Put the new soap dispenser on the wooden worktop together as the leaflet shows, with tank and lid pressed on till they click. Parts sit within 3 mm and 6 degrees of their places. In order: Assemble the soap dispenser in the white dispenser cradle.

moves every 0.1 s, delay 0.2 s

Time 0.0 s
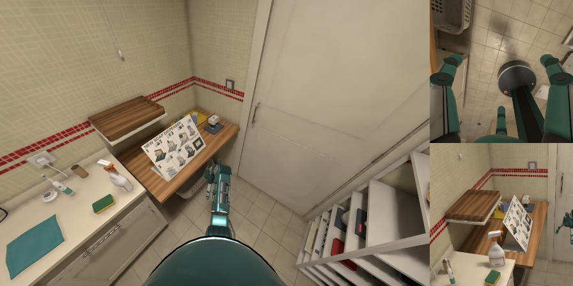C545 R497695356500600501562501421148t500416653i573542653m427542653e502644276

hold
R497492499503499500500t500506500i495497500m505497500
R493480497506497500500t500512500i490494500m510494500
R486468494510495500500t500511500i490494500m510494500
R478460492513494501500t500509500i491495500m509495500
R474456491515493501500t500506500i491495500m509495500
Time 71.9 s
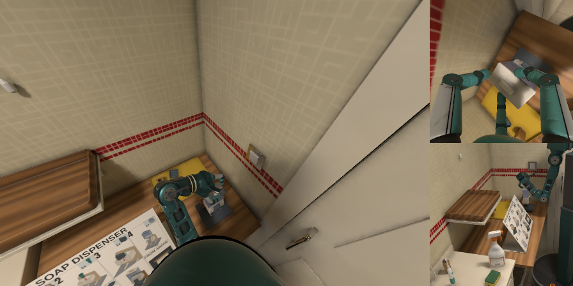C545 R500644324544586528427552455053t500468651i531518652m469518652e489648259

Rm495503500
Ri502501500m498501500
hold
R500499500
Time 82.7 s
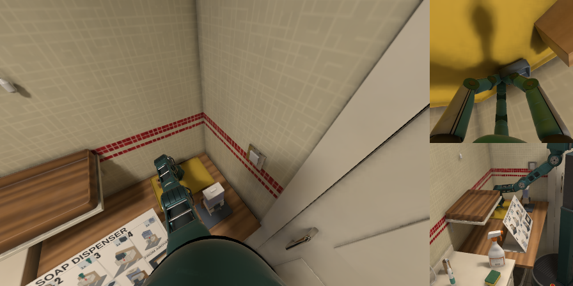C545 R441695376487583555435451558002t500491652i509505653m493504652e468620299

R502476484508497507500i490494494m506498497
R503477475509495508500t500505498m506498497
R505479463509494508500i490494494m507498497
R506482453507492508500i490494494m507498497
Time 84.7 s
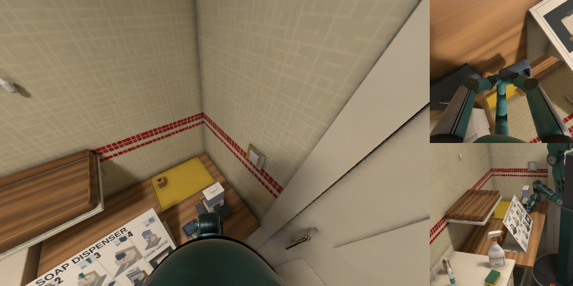C545 R482686296449582527421443524001t500491652i509505652m493504652e500648222

R550499521504506493500t501505498i490493494m506499497
R544501526507508493500t501505498i490493494m506500497
R534506526509509494500t501505497i490493494m506500497
R522510521509508495500t501505497i490493494m506500497
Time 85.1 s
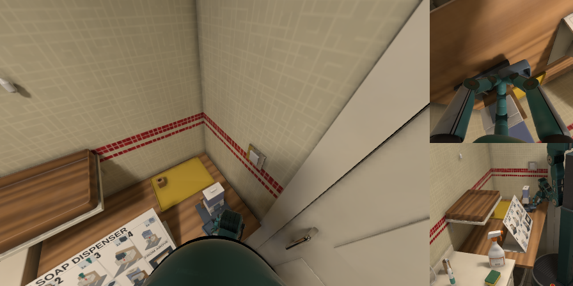C545 R505686300457585530418450526001t500491652i509505653m493504652e495649228

R510513511507506497500t501505498i490493494m506500498
R503512504504504498500t501505498i490493494m505500498
Rt501504498i491493494m504501498
Ri492494496m503501499
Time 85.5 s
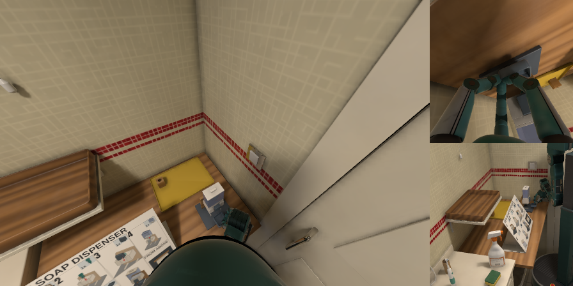C545 R515690308466583544417451529002t500491652i509505653m493504652e494649230

Rt501503498i492494495m503501499
Ri492494495m503501499
R499501502500502499500i492494495m504501499
R498504504501505498500i492494495m504501499
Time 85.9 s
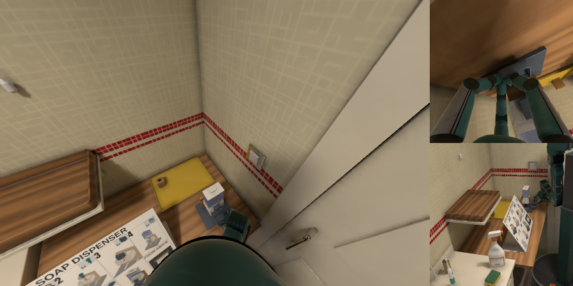C545 R515692309468583545417452529002t500491652i509505653m493504652e493649229

R497505505501507498500i492494495m504501499
R497505504501507498500i492494496m503501499
R496504503501506499500i492494496m503501499
R496502503i492494495m503501499
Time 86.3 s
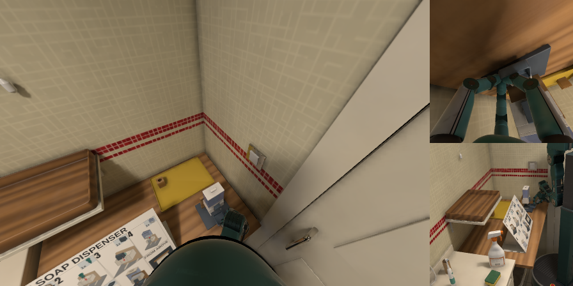C545 R515693310473583548418453534002t500491652i509505653m493504652e494649228

R496500504i492494495m504501499
R496500503500499501500i492494495m504501499
R497501502499497501500i492494495m504501499
R499500503500494500500i492494495m504501499
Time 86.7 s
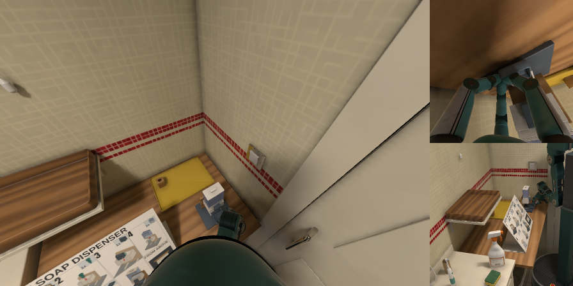C545 R513694312476583550420454538002t500491652i509505653m493504652e495649227

R500500505500493500500i492494495m504501499
R500501506500493500500i492494495m504501499
R500501506500495500500i492494495m504501499
R500501504i492494495m504501499
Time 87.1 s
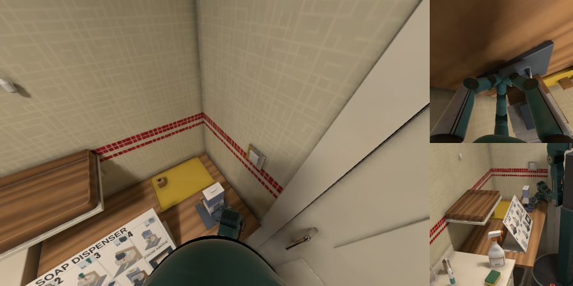C545 R512694313472583548418454532002t500491652i509505653m493504652e495649229

R500501502500499500500i492494495m504501499
Ri492494495m504501499
Ri492494495m504501499
Ri492493494m504501498
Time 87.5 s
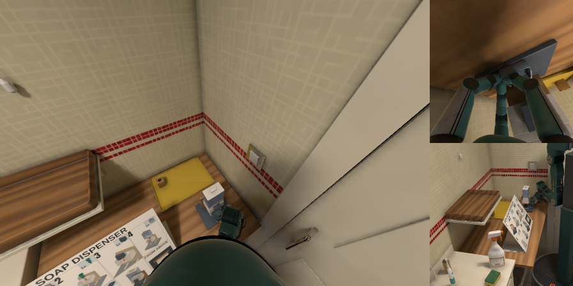C545 R512695315469583547416453528002t500491652i509505653m493504652e496650231

Ri492493494m504501498
Rt500502499i495496497m502500499
Rt500501500i499500500m500500501
Rt500499500i501500500m499500500
Rt500498500i501501500m498501500
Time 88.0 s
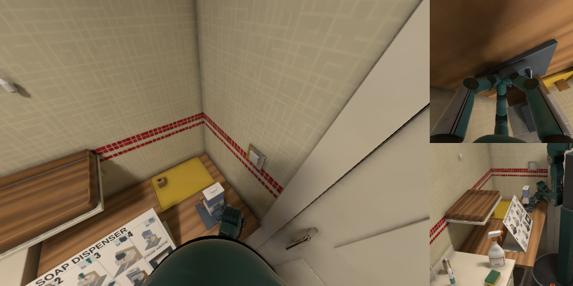C545 R512695315469583547416453528002t500491652i509505653m493504652e496650231

Rt500497500i501501500m498501500
Rt500497500i502501500m497502501
Rt500496500i503502500m496502501
Rt500498500i504502500m497502500
Ri502501500
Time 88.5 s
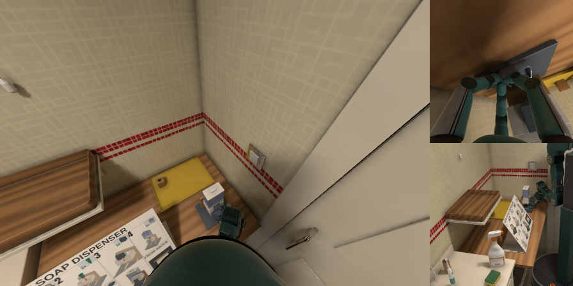C545 R512695315469583546416453528008t500487652i512507653m490506652e496650231

hold
R500498500m499501500
R501494499t500499500
R501491498499502501500
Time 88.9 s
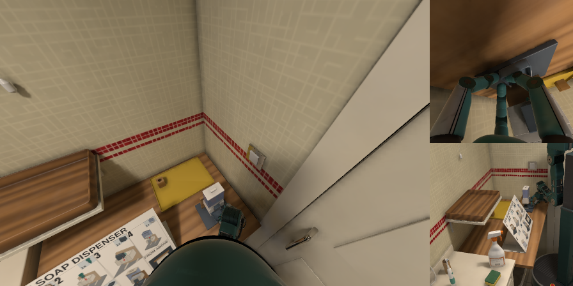C545 R512695315469583546416453528013t500486652i514508653m488507652e496650231

R500489496499507505500i499500499
R500490493498511508500
R499495488497513510500
R499498486498513510500
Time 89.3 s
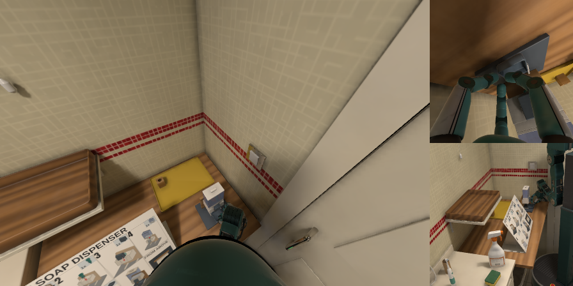C545 R512691314469582548421450534014t500485652i514508652m487507652e496650231

R498500485498513510500
R498502485497513511500
R498504486497513511500
R498506487498512510500
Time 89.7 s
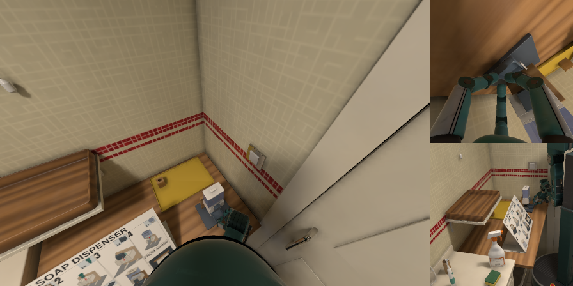C545 R512690308467579552438440551014t500485652i513508652m487507652e493649229

R499507490498511509500
R499506494498509506500
R499503497499504503500
hold
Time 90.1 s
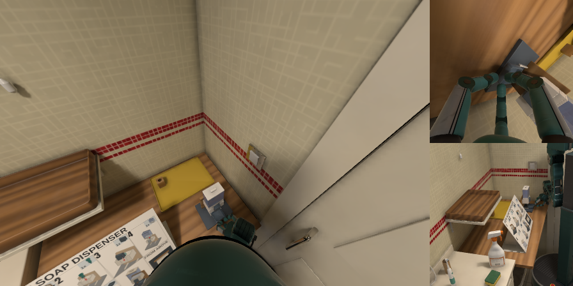C545 R511692303465576555457435563014t500485652i513508652m487507652e490649227

hold
R500503502t500502500i499499500m501499500
R499505503t500505500i496498500m504498500
R498505503
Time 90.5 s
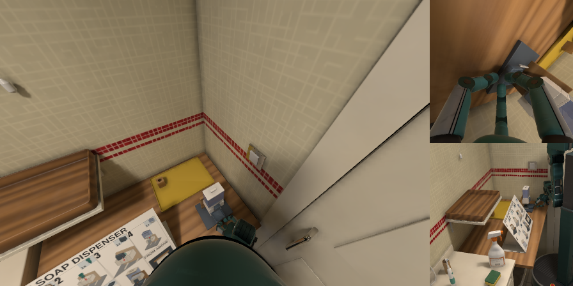C545 R511693302465575556460434564014t500485652i513508652m487507652e489648226

R498504504t500505500i496498500m504498500
R498503505t500505500i496498500m504498500
R497502505t500505500i496498500m504498500
R496501506t500504500i496498500m504498500
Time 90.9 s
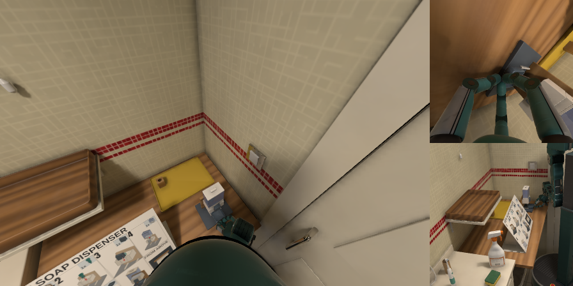C545 R510695304465575555459434564004t500491652i509505652m491505652e490649227

R496500506t500502500
R496499507t500505498i495497497m506497497
R495499508t500506497i494497496m506496496
R493500510i494497497
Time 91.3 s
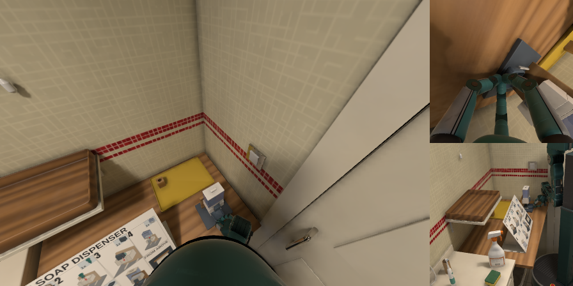C545 R508695307465575555459434564000t500492654i508504653m493504654e492649227

R493500511
R495500509
R496500506
R496500506
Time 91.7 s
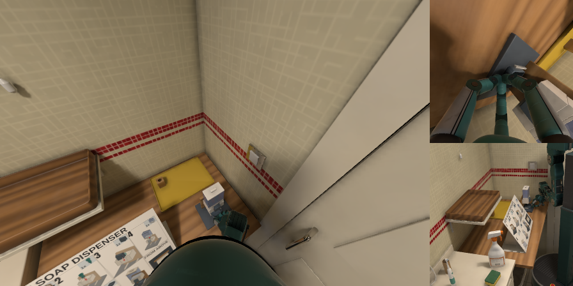C545 R506695311465575555459434564000t500493653i507504653m493504653e494649229

R495500507
R496500506t500505497
R497500504i495497497
R498500503
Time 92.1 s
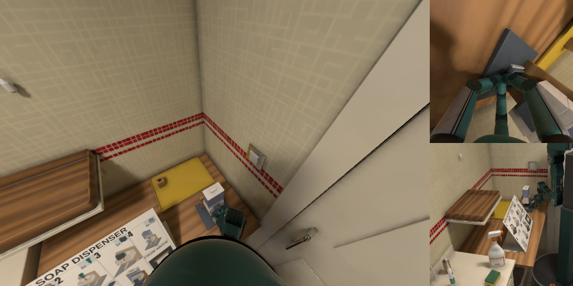C545 R504695314465575555459434564000t500493653i507504653m493504653e495650231

Rm505497497
hold
R500500501t500504497
R504499495t500504498
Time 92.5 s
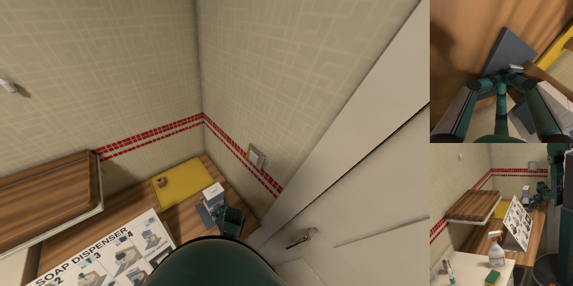C545 R503695315465575555459434564000t500493653i507504653m493504653e496650232

R508497488
R512495480
R515493475
R517492474
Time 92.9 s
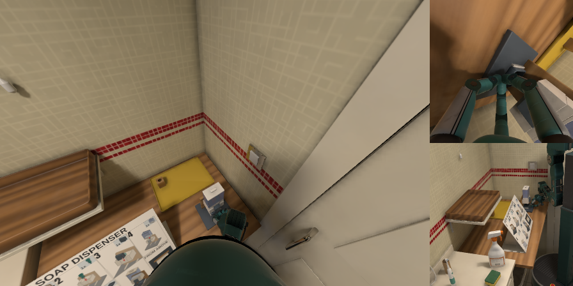C545 R506694311465575556459434563000t500493653i507504653m493504653e495650230

R515493476
R509497485
hold
hold
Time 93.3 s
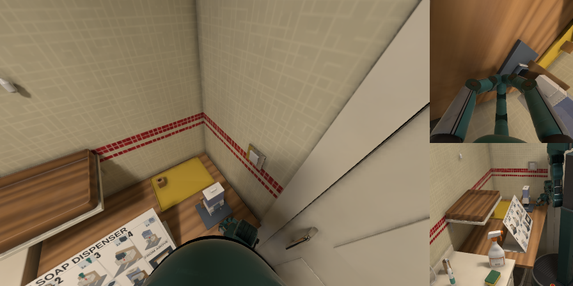C545 R512691300465575556460434563000t500493653i507504653m493504653e489648227

Ri496498498
R500499500t500504498m504498498
R501497498501500501500t500498499i501501499m499501499
R503494497503500501500t500486500i511506500m489507500
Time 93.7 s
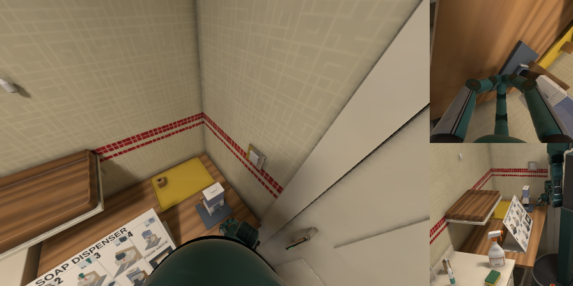C545 R513691300465575555459434563000t500493653i507504653m493504653e488648226

R503492496504500502500t500479500i517510500m482510500
R503491494504500503500t500482500i516509500
R504490494504500503500i510506500
R504490494505500503500
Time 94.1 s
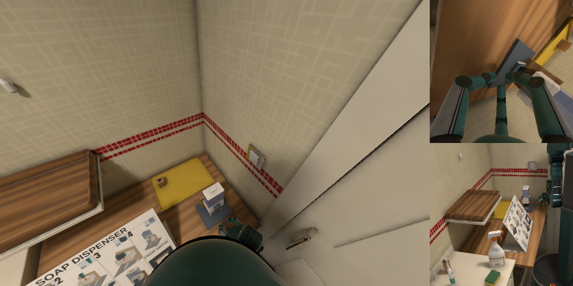C545 R514688299463572559461431560028t500476653i518511652m481511653e486648226

R503492495504500502500
R502495497502500502500
R501497498501500501500t500501500m501500500
R501498499501500501500
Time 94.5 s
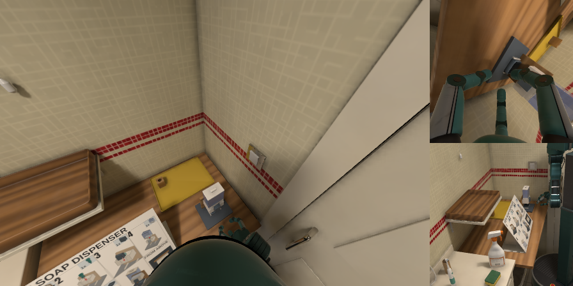C545 R515684296460567563464426556041t500471652i525514652m475514653e483648228

Ri499500500
hold
hold
hold
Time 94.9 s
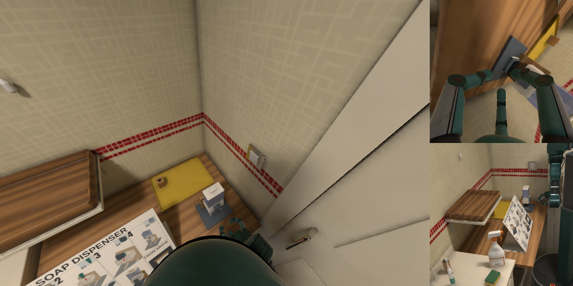C545 R515684296459566564465424555040t500472652i525514652m476514653e483648229

hold
hold
hold
hold
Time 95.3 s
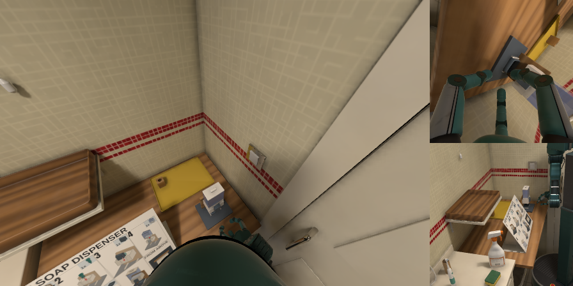C545 R515684296459566564465425555040t500472652i524514652m476514653e483648229

hold
hold
hold
hold
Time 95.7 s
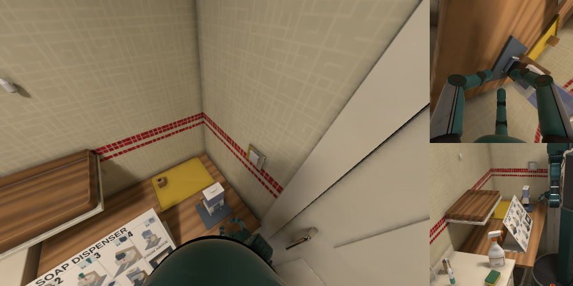C545 R515684296459566564465425555040t500472652i524514652m476514653e483648229

done
